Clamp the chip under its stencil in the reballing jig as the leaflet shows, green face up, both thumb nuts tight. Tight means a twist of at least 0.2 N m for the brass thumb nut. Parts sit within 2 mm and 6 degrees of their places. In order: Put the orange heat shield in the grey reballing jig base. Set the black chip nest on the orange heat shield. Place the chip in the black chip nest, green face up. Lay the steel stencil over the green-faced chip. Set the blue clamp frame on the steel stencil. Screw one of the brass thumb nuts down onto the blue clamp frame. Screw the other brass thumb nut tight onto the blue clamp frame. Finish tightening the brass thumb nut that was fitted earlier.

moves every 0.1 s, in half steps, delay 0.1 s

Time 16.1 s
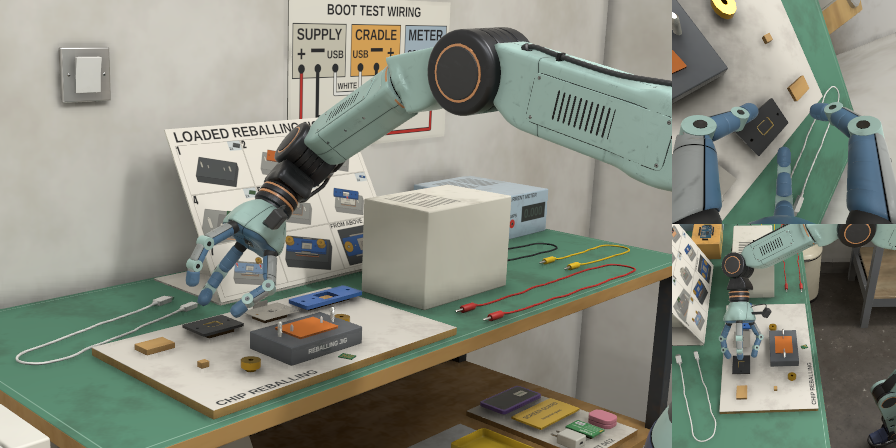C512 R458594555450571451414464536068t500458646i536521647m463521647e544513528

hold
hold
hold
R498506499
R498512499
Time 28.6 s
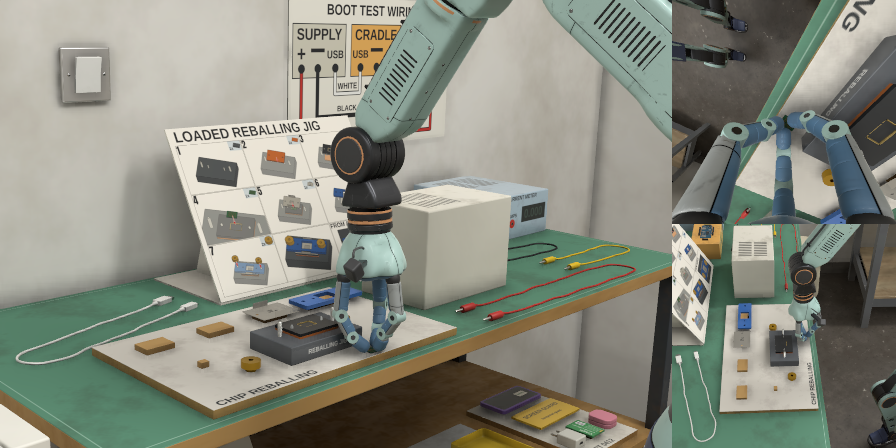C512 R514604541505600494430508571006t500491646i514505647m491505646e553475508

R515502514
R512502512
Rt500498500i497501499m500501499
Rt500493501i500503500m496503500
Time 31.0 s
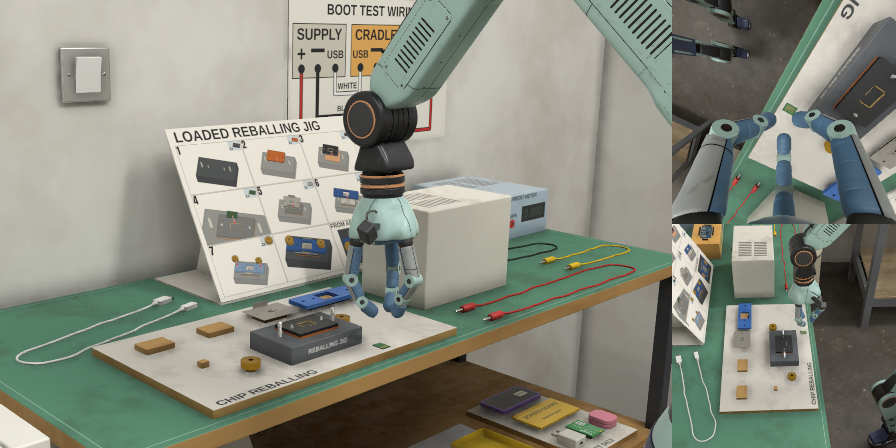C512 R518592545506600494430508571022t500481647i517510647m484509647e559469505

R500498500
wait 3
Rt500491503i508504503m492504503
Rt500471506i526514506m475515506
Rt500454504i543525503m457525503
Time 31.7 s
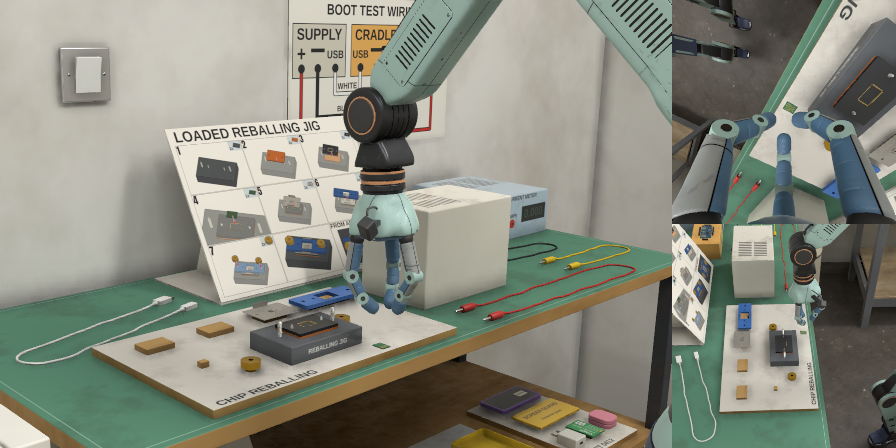C512 R518592545506600494430508571024t500480647i517510647m483510647e559468505

Rt500450497i546527497m454527497
Rt500465495i533519494m467519494
Rt500479494
Rt500491497m493504497
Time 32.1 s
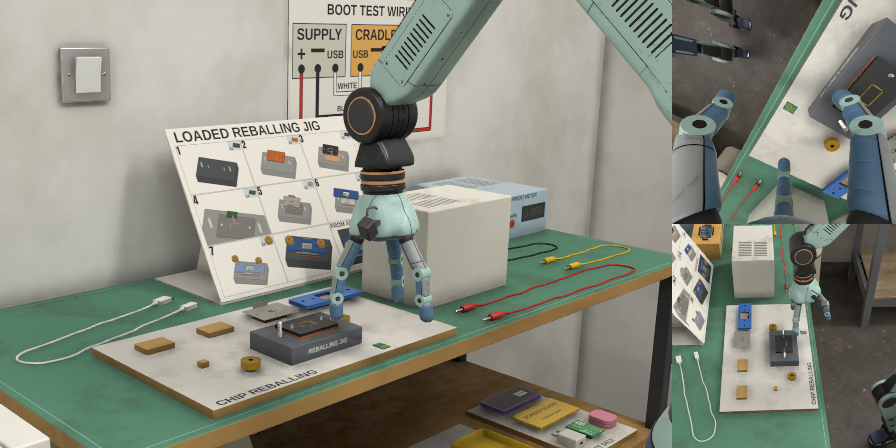C512 R518592545506600494430508571133t500426649i564537649m436537649e559468505

hold
Rt500499500
Rt500507501i496498500m505497500
R500500500500504500500t500514501i490495500m510494500
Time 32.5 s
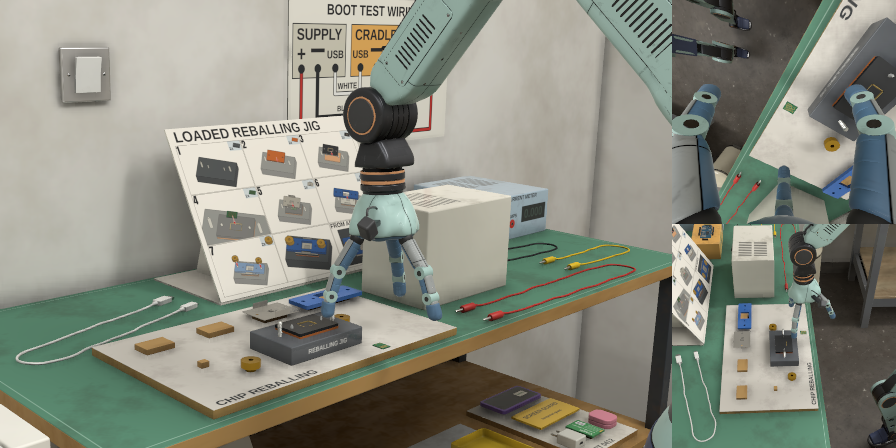C512 R518592545506600494430508571142t500417646i570540647m429541647e559468505

R500500500500508500500t500512500i491495500m510494500
R500500500503516499500t500509499i492495499m509495499
R500500500503522499500t500506499i492495499m509495499
R499500502503524499500t500505500i491495500m510494500
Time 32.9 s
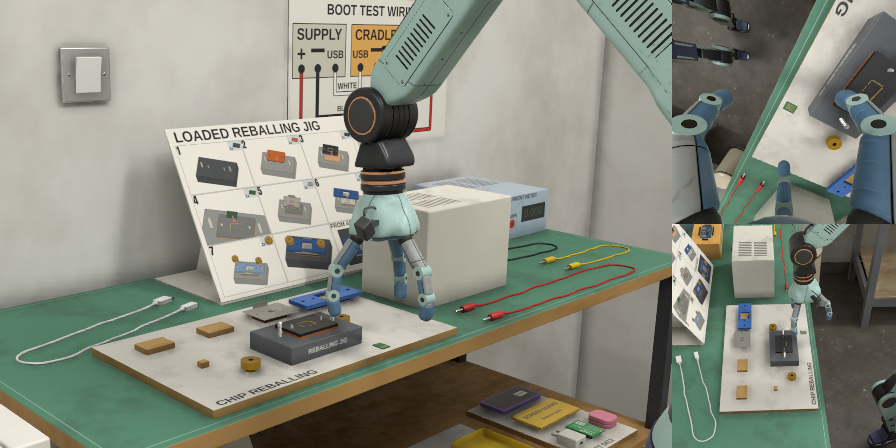C512 R518592545506600495435508576122t500431647i560535647m441534647e559468505

R499500502503526499500t500505500i490494500m511494500
R500500500503528499500t500507500i490494500m511494500
R500500500503528499500t500508500i490494500m511494500
R500500500502526501500t500508500i490494500m511494498
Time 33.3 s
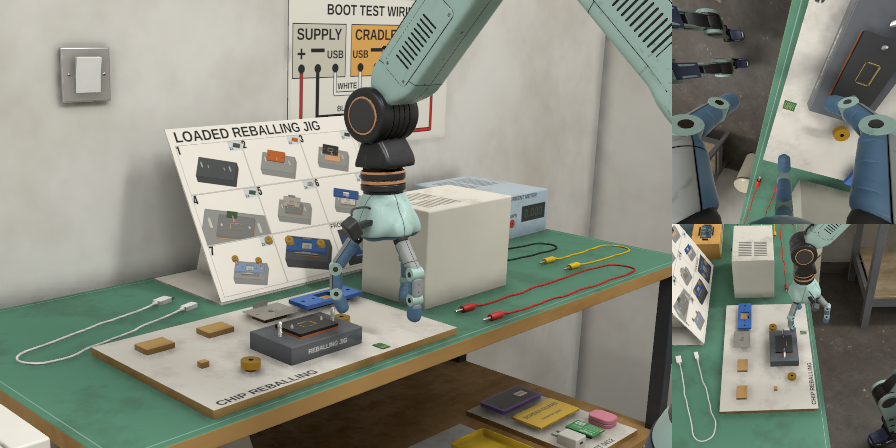C512 R518592545505600495452506587100t500438647i549528647m453527646e560468505

R500500500502526501500t500508500i490494497m510494494
R500500500503526499500t500508500i490494493m510494491
R500500500503526499500t500509500i490494489m511493488
R500500500503528499500t500510497i489494488m510494491
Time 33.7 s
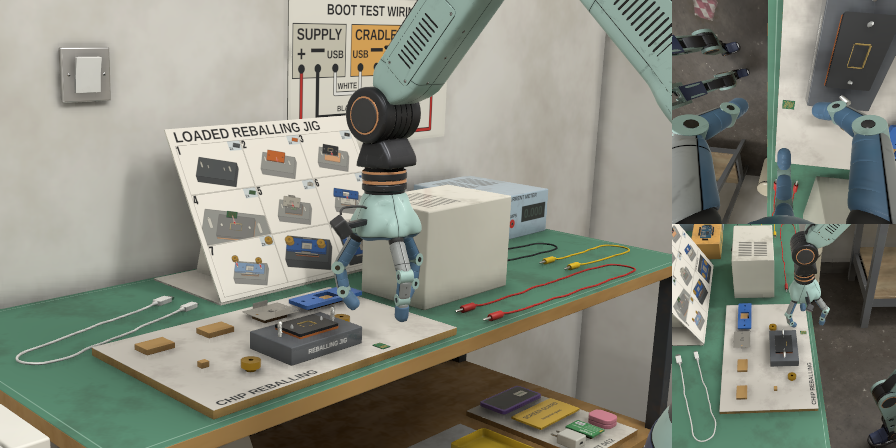C512 R517592545504600496470505595073t500448647i536521644m466520641e560468504

R500500500502528501500t500512492i490495492m509495495
R500500500502526501500t500512489i490495496m508495498
R500500500503526499500t500512489i495497499m505497500
R500500500503526499500t500511493i496497500m504498500
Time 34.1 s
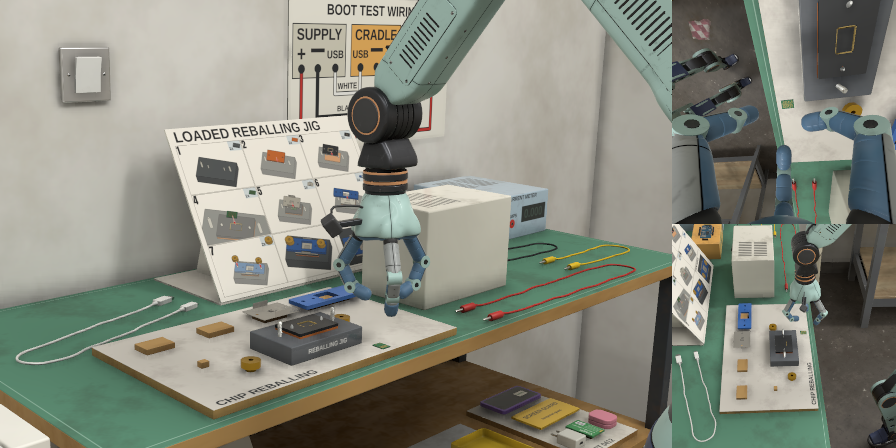C512 R517592545503600497491503600045t500462640i524514633m477513633e560467504

R500500500502528501500t500508496i497498500
R499500502502526501500t500506499
R499500502502526501500t500505500
R500500500502526501500t500505500
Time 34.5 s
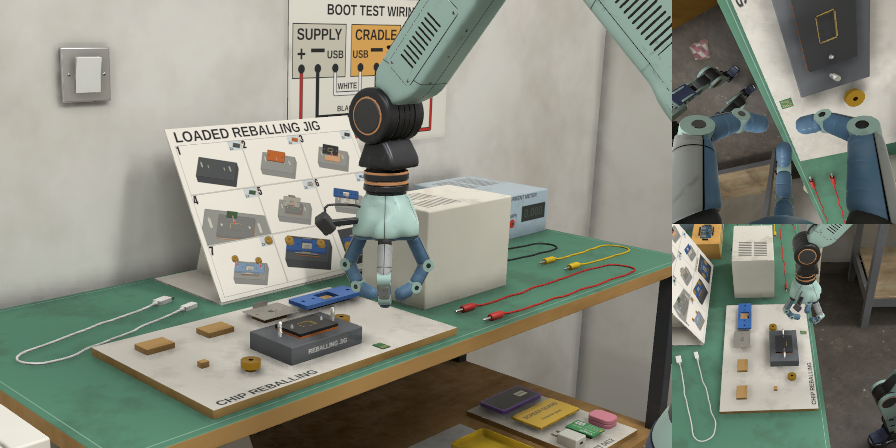C512 R517592545502600498511502599031t500474632i520511633m481511633e560467504

R500500500502526501500t500498499i498499499m502499499
R500500500503528499500t500502500i499500500m500499500
R500500500501528498500m499500500
R500500500500526500500i501500500m499500500
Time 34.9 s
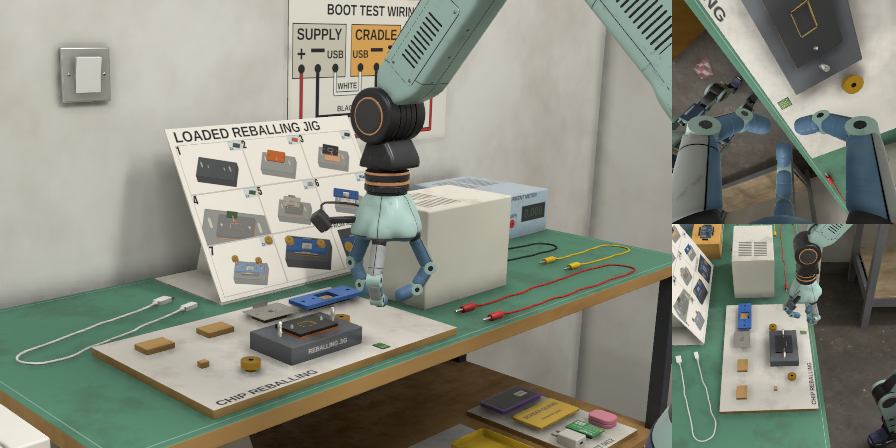C512 R517592545502600499531501595028t500476632i518511632m482510632e561467504

R500500500502526501500t500501500
R500500500502526501500
R500502500502526501500
R500510500502526501500
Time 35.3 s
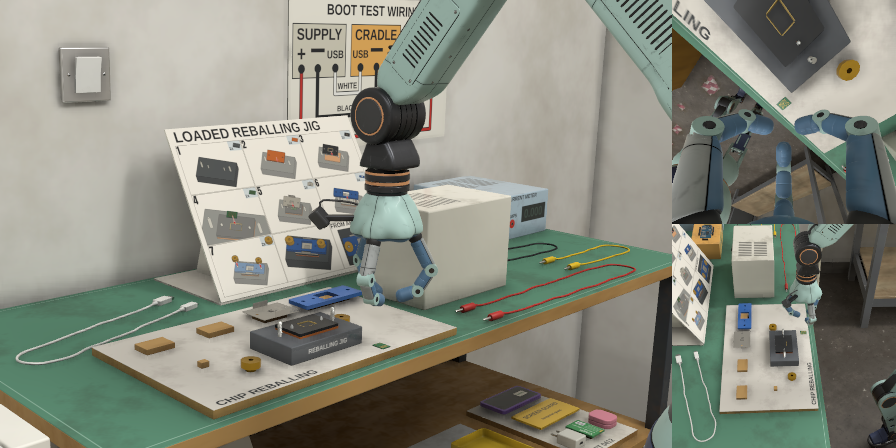C512 R517592545501600499550500587027t500479633i519511632m481510632e561467503

R500520500502528501500
R499536502502526501500
R500548500502520501500
R498542499500512500500
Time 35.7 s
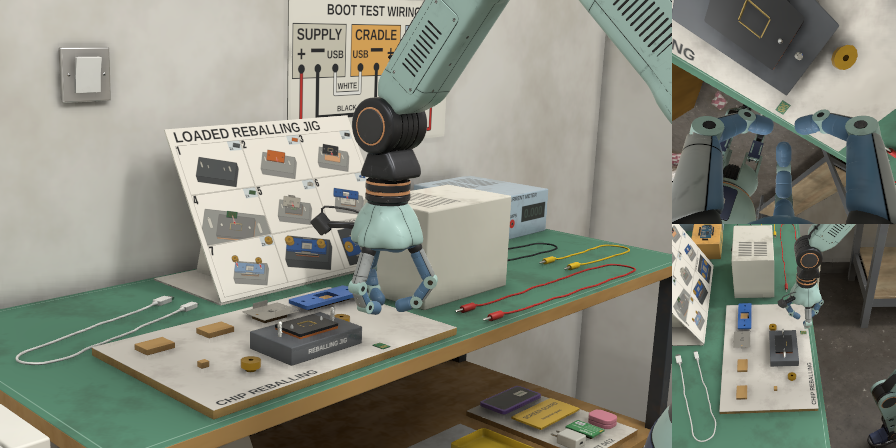C512 R517596546500600500566500575027t500479632i519511632m481510632e559468505

R498528499500508500500
R500512500
hold
hold
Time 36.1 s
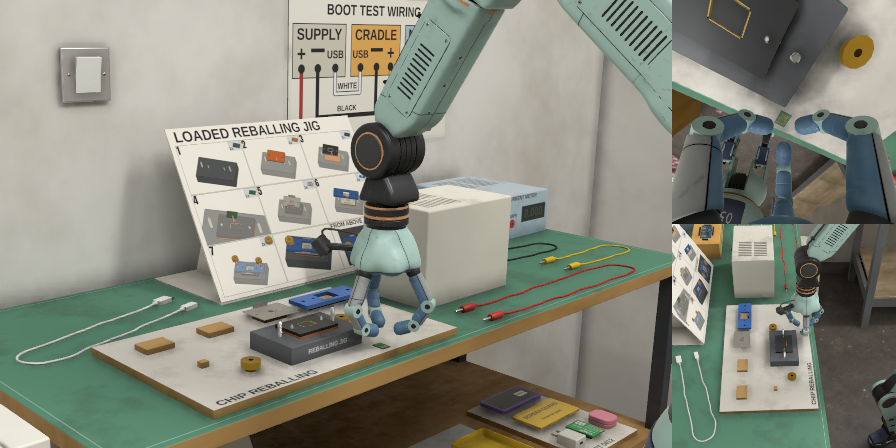C512 R517603545500600500571500570027t500479632i519511632m481510632e556472507

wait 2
R499508502
R499514502501500503500
R499520502
R500522500
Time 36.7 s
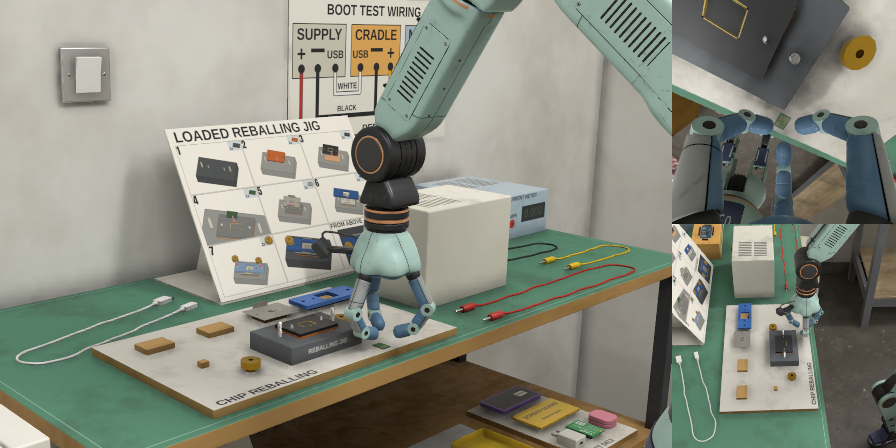C512 R517604546500600500571500570027t500479632i519511632m481510632e556473508

R500518500
R500512500
hold
hold
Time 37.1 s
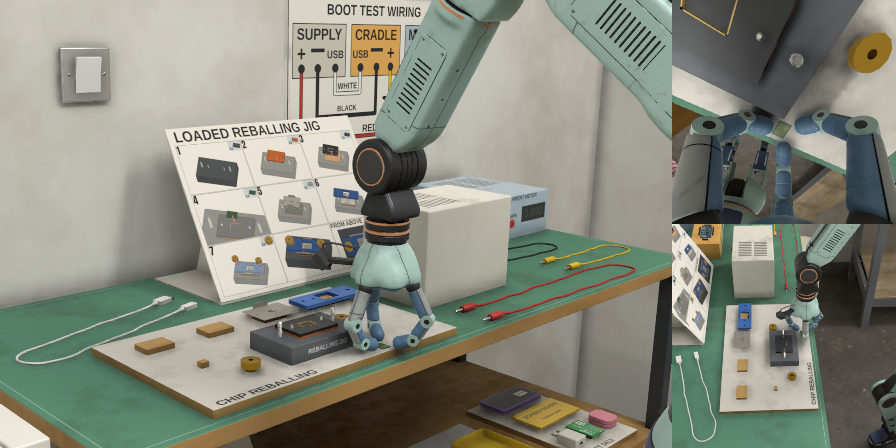C512 R517608546499600500571500570027t500479632i519511632m481510632e555475509

Rt500504501i496498501m504498501
hold
Rt500505500
Rt500504500i495498500m505498500
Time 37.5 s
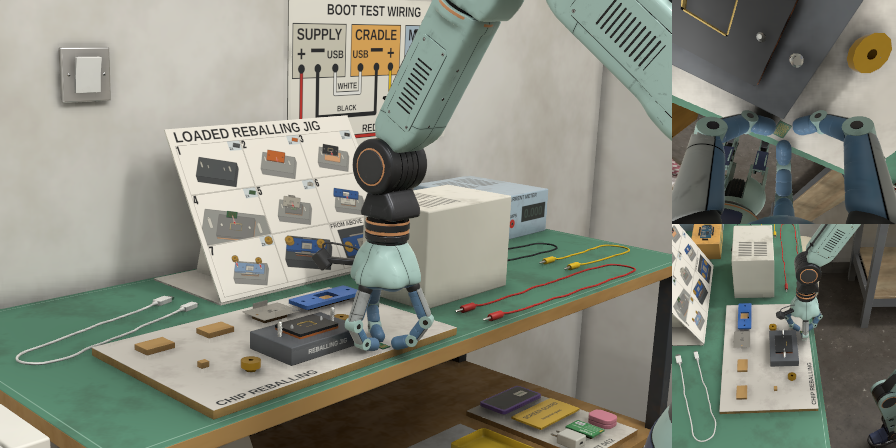C512 R517608546499600500571500570021t500482633i516509633m484509633e555475509

Rt500504500i495497500m505497500
Rt500504500
Rt500500499i499499499m501500499
Rt500502498i496498497m504498497
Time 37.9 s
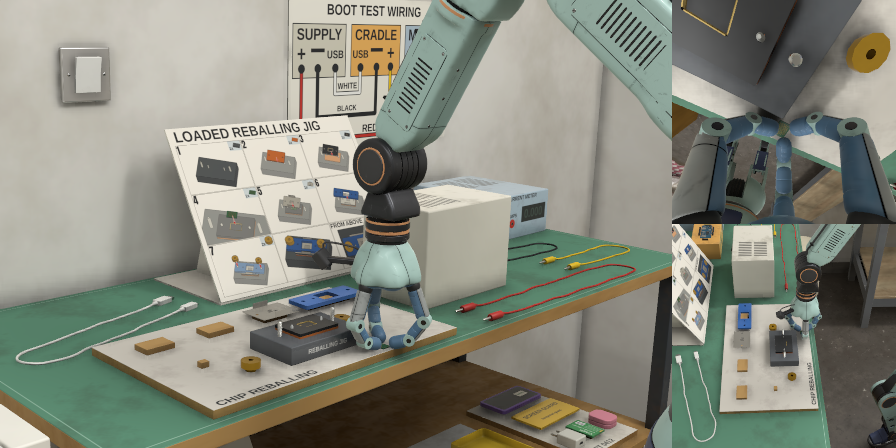C512 R517608546499600501571500570015t500485634i514508634m486508634e555475509

Rt500502497
hold
hold
R500494500
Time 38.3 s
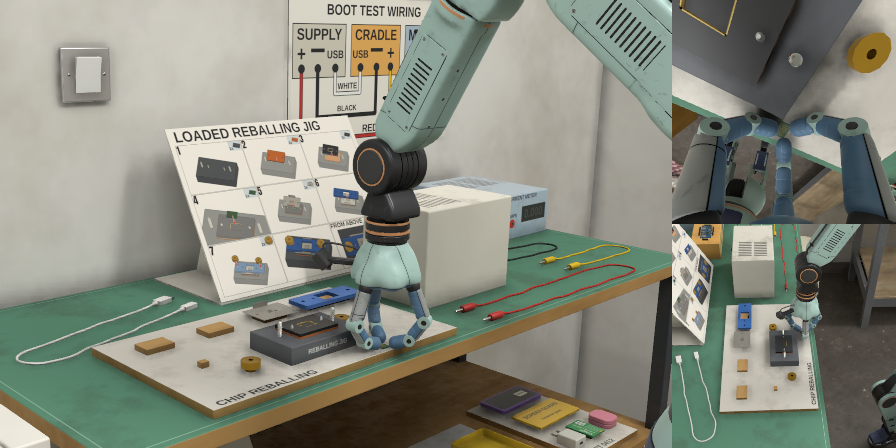C512 R517608546499600501571500570016t500484632i514508633m486508633e555475509

R500482500500498500500t500502499
R498464499
R497452498500494500500
R487448499500476500500
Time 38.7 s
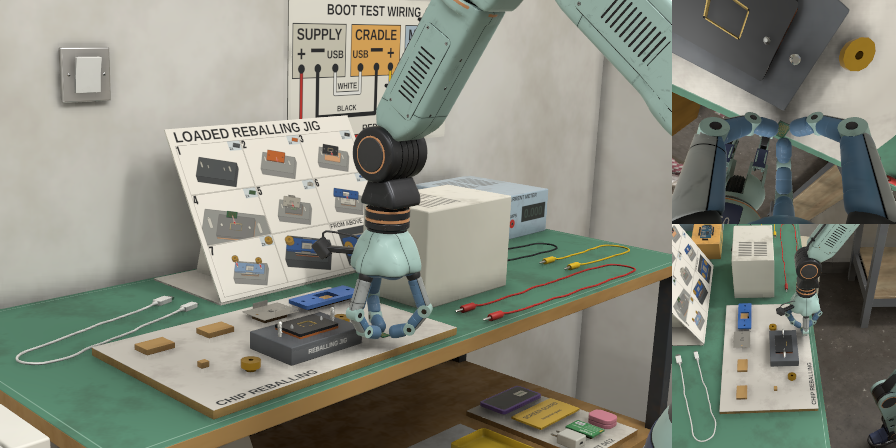C512 R517602546499600501570500571016t500484632i514508633m486508633e556472508

R475456499500454500500
R461472499500432500500
R452488499501418498500
R447496498501410498500
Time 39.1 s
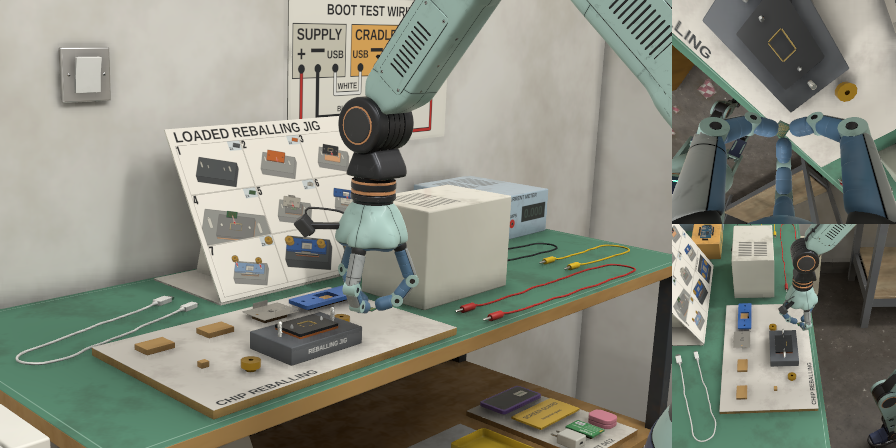C512 R510594545499600501537500593016t500484632i514508633m486508633e558469504

R447500498500408500500
R447500498500408500500
R448502496500412500500
R452506499500416500500
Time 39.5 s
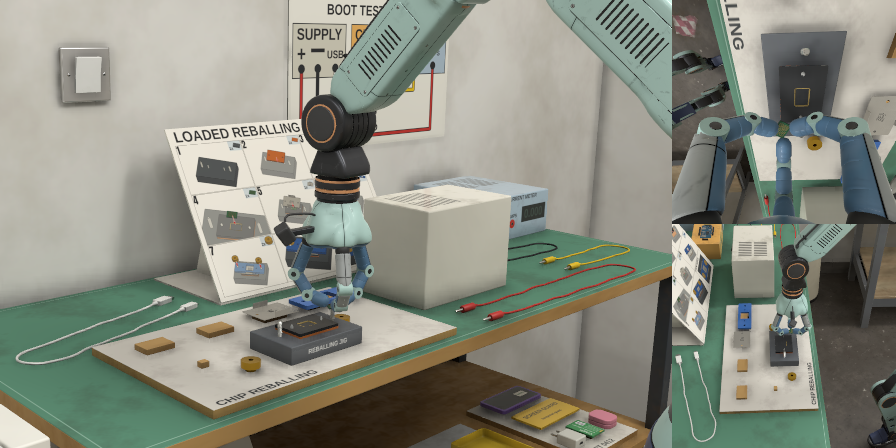C512 R499594545499600501470499595016t500484632i514508633m486508633e552473504

R457512497500424500500
R471512498500448500500
R484512500499472502500
R493508500501488503500
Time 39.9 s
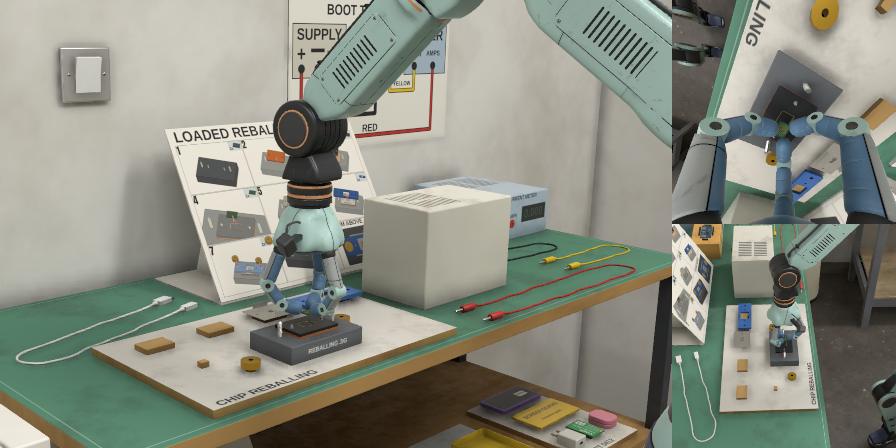C512 R491596544499600500429499571016t500484632i514508633m486508633e547479505

hold
R500500500500500500500
hold
hold
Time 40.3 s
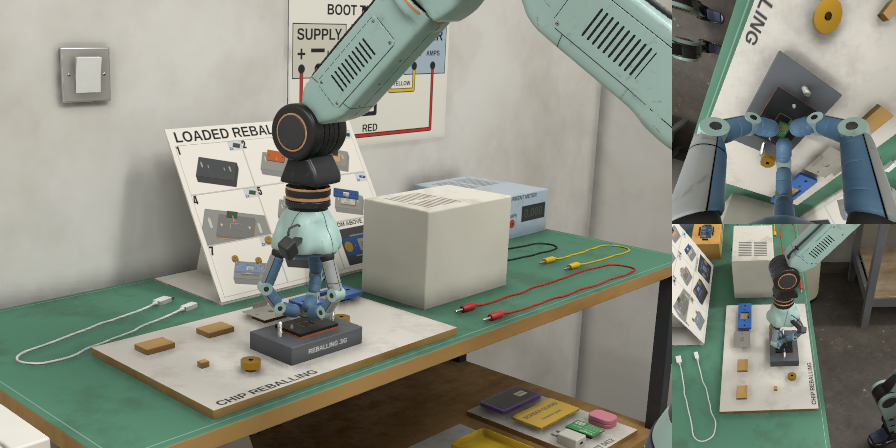C512 R490597544499600500427499568016t500484632i514508633m486508633e547479505

R501502498
R499506497501502498500
R499510497499502497500
R501510498498502499500
R500510500
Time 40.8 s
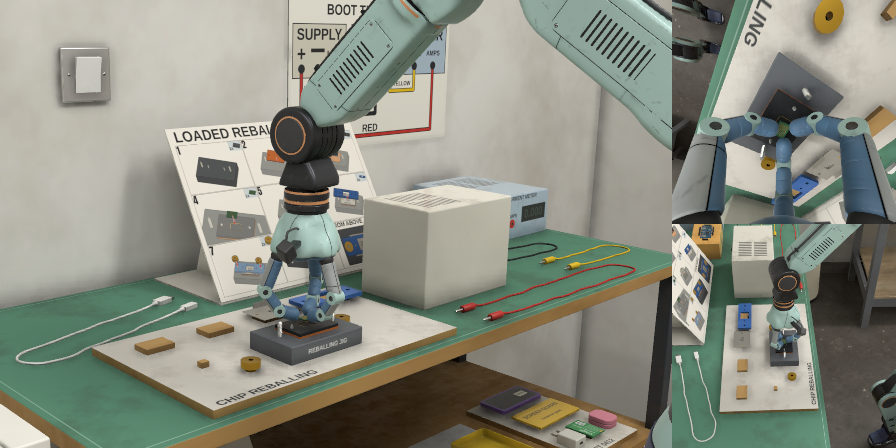C512 R490598544500600500428500569016t500484632i514508633m486508633e546480505

R500508500
hold
hold
hold
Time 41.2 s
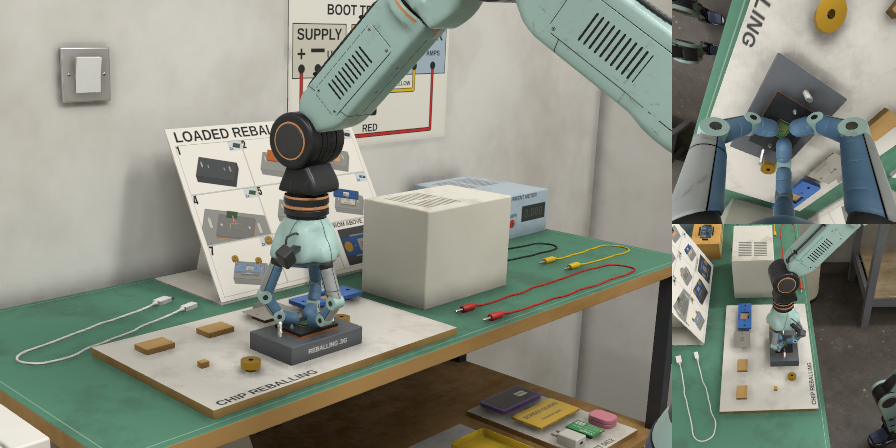C512 R490600544500600500428500570016t500484632i514508633m486508633e545481505

Ri496497497m505497497
hold
hold
Rt500501500i498499499m502499499
Rt500501500i500501500m500501500
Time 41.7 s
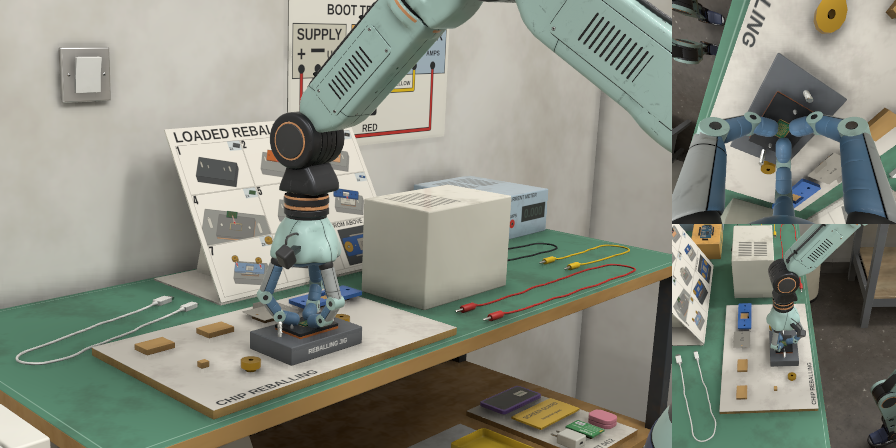C512 R490600544500600500428500570016t500484633i514507633m486507633e545481505

Rt500498500i502502500m498501500
Rt500496499i503502500m497502500
Rt500497500i503502500
Rt500498500
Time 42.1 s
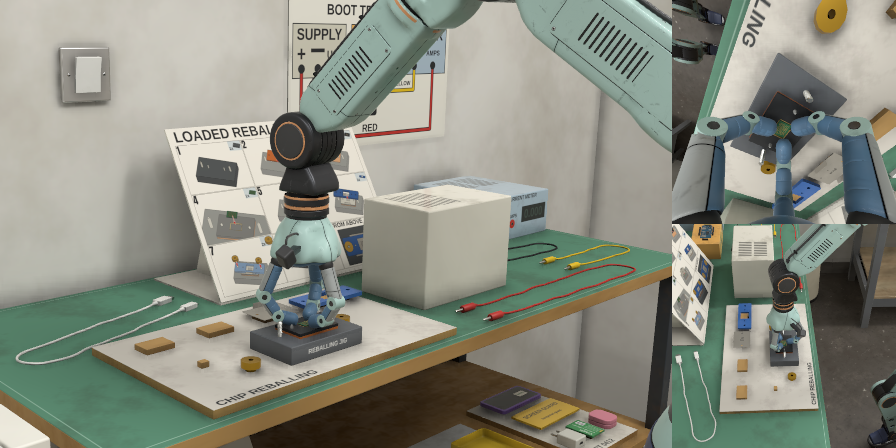C512 R490600544500600500428500570020t500481632i516509633m484509633e545481505

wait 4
R500494500
R500486500
R500476500
R500468500
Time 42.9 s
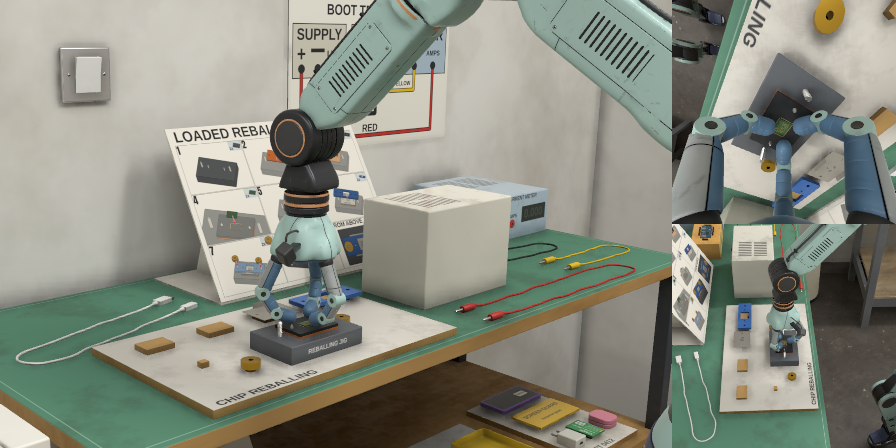C512 R490598544500600500428500570023t500481633i517510633m483509633e546480505

R500470500
R500482500
R500492500
hold
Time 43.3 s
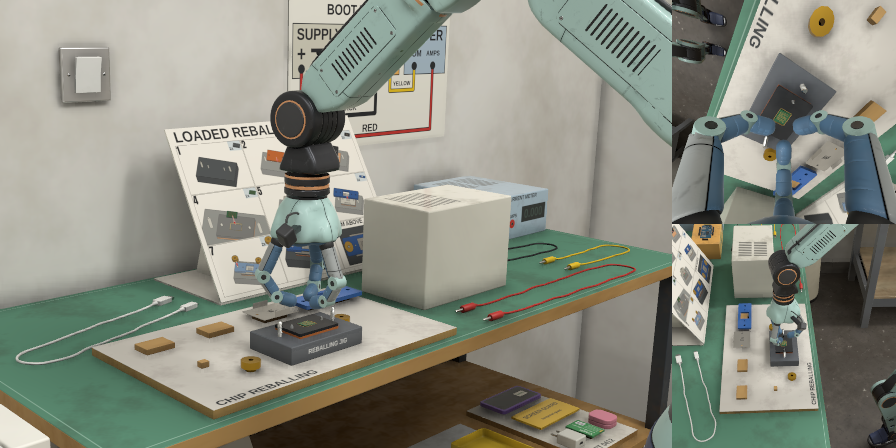C512 R490593544499600500428500570023t500481633i517510633m483509633e548477504

hold
hold
Rt500497502i502501502m498502502
Rt500484511i513508511m486508511
Rt500465516i533519516m467519516
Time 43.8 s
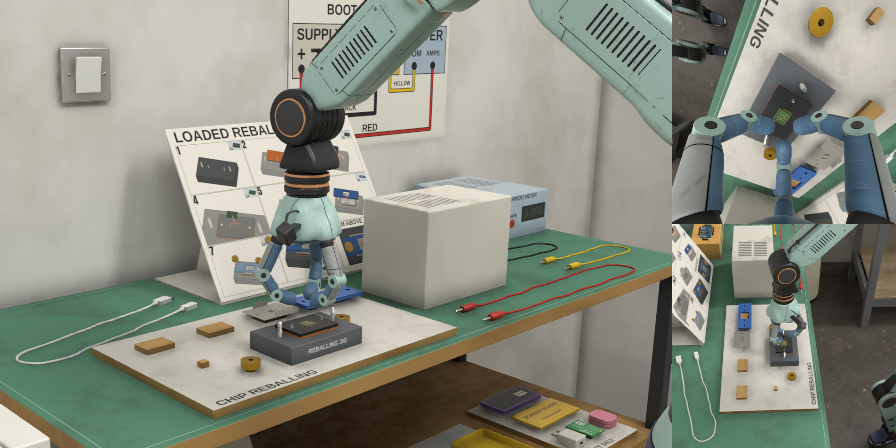C512 R490592544500600500428500570026t500479634i518510634m482510634e548477504

Rt500449512i547527512m453527512
Rt500458504i542524503m459524503
Rt500471497
Rt500487497i510506497
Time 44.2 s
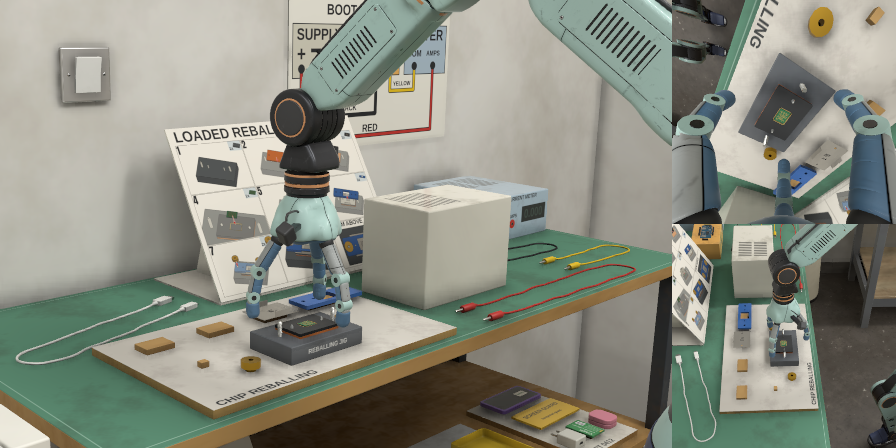C512 R490592544500600500428500569133t500427649i565538649m435537649e548477504

hold
Rt500498500
hold
R500498500
R500494500m499500500
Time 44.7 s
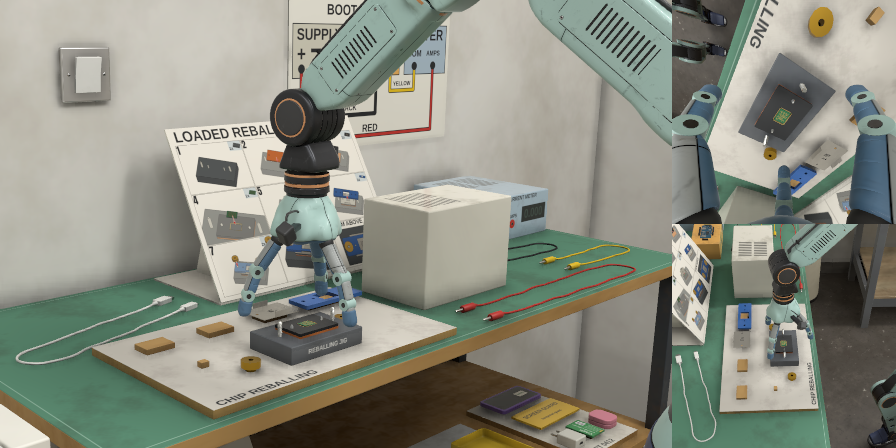C512 R490592544500600500428500570142t500418646i571541647m430541647e548477504

R500492504499498502500t500513500i490494500m510494500
R496492510495496504500
R491496518492492509500t500511500i491494500m509495500
R487500525489488514500t500507499i491495499m509495499
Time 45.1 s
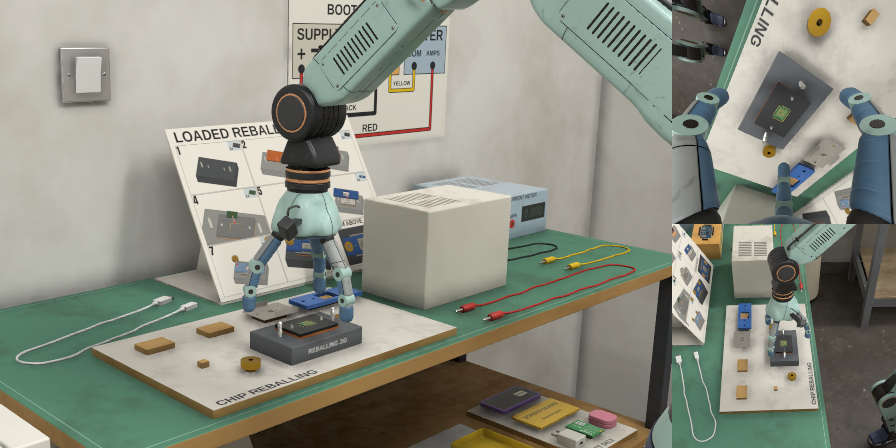C512 R490591545498600498427500568129t500428647i563536647m437536647e549477504

R486500531485486517500t500505500i491495500m509495500
R486500534484486518500t500505500i490495500m509495500
R486502534485486521500t500506500i490494500m510494500
R485502533485486521500t500507500i490494500m510494500
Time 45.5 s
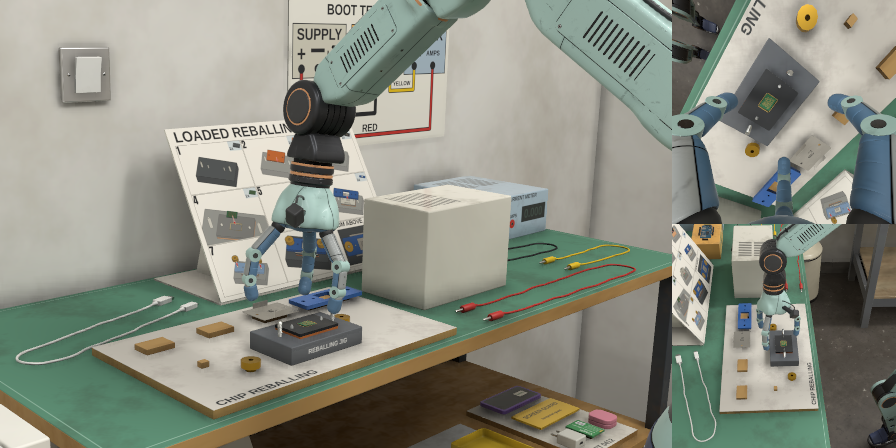C512 R487591551487598488421497561108t500436647i553531647m447531647e550481511

R484500534485486521500t500508500i490494500m510494500
R485500533486486522500t500508500i490494500m510494500
R485502533488486523500t500508500i496498500m504498500
R485502533488486523500t500508500i496497500m504498500
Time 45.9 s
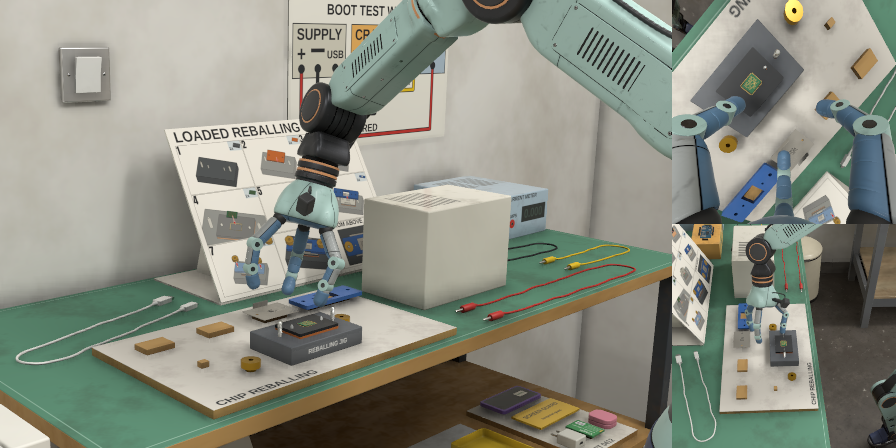C512 R483591558474593475415491553084t500445647i541524647m459524647e551487519

R485502533486486522500t500508500m503499500
R485502533488486523500t500501500i497498500m503498500
R486502534490488524500t500503500i492496499m508495499
R485502533489488526500t500501500i498499500m501499500
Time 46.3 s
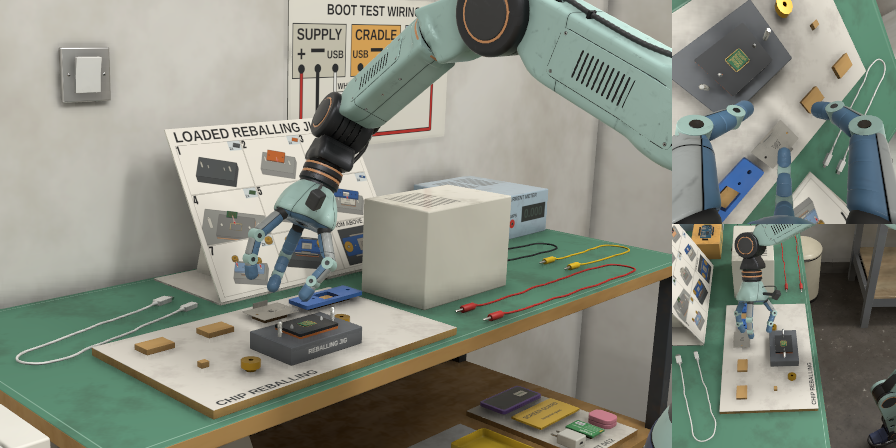C512 R479591565462585464413480544073t500453647i538521647m463522647e552497527

R486504531490490524500t500506499i495497499m505497499
R487510529491490523500t500504500i503502500m497502500
R488514523492492516500
R493516515495496511500
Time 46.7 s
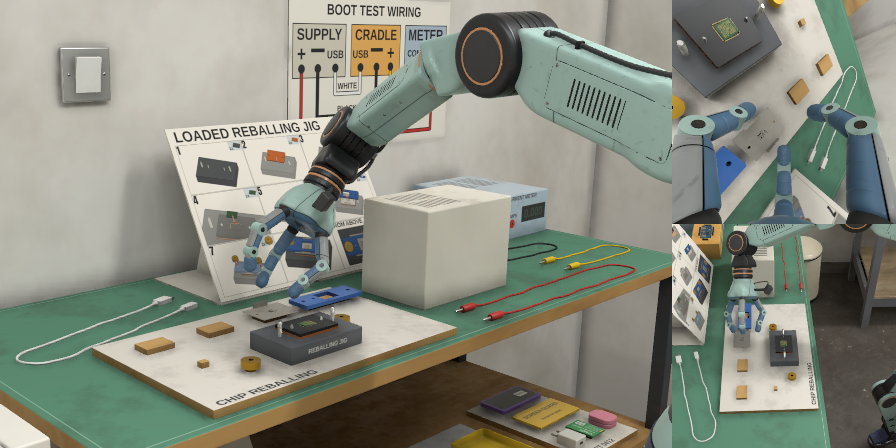C512 R476591571452575454413468539064t500457646i533519646m467519646e553510535

R498510508499498506500
R499504502
hold
hold
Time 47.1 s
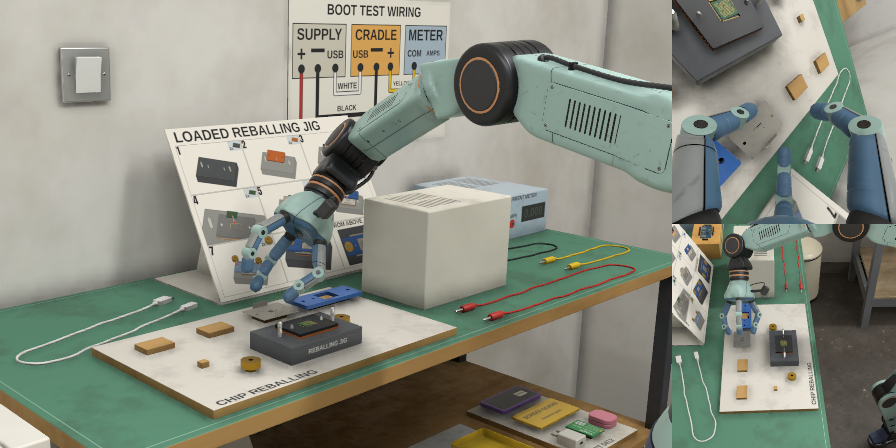C512 R475593573450571451414465537068t500458647i536521646m464521646e553517537

hold
hold
R503508499499500502500
R503518499
R503528499
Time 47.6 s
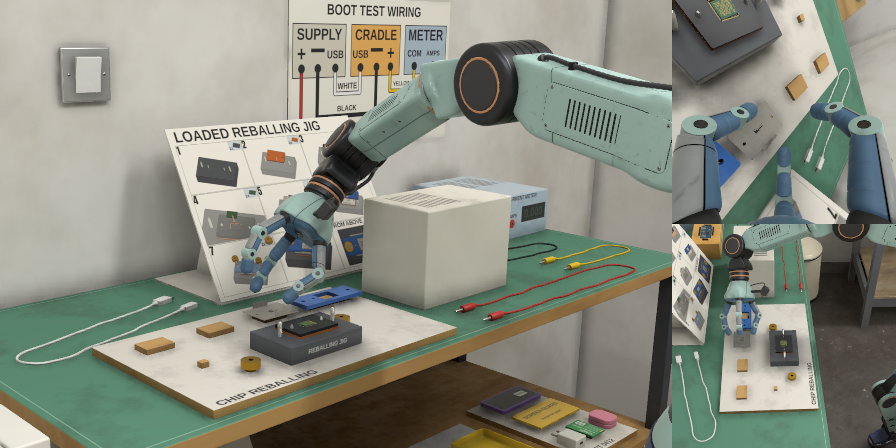C512 R475594573449571451414464537068t500458647i536521646m464521646e553517537

R501530498
R500522500
R500516500
R500508500
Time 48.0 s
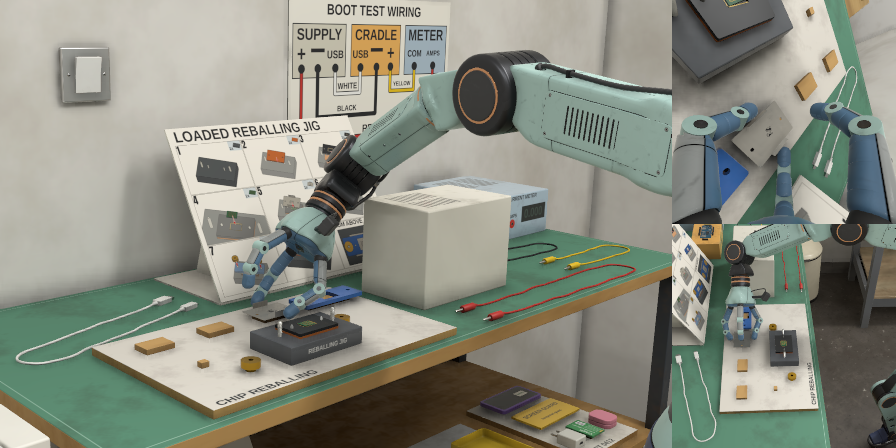C512 R475600573449571451414464537068t500458647i536521646m464521646e553521538

hold
hold
Rt500506500i495497500m505497500
Rt500512500i490494500m510494500
Rt500512500i490494500m510494500
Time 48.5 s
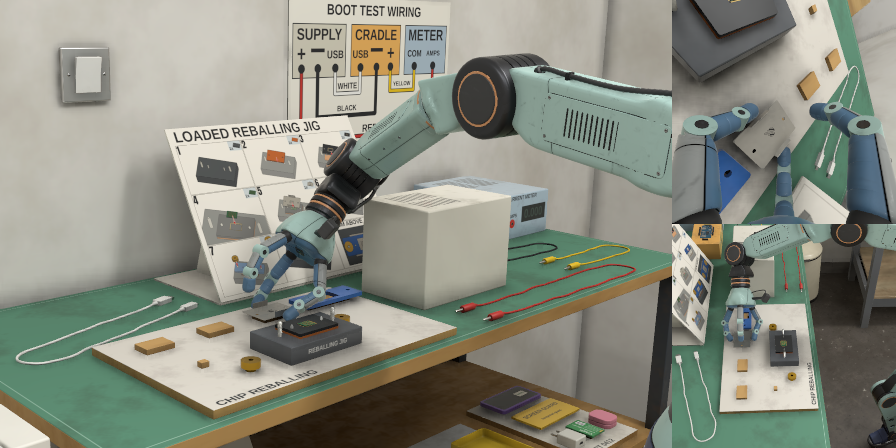C512 R475601573449571451414464537063t500461647i534520646m466520646e553521538

Rt500500499i499500500m501499500
Rt500501498i500500499m503496498
Rm503495498
Rt500507499i496497499m507494498
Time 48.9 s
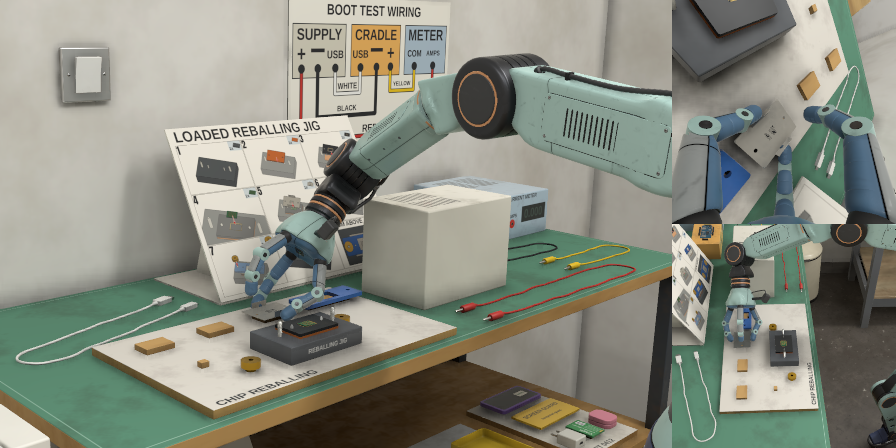C512 R475601573449571451414464537056t500463646i529517646m468520647e553521538

Rm506494499
hold
Rm505493499
hold
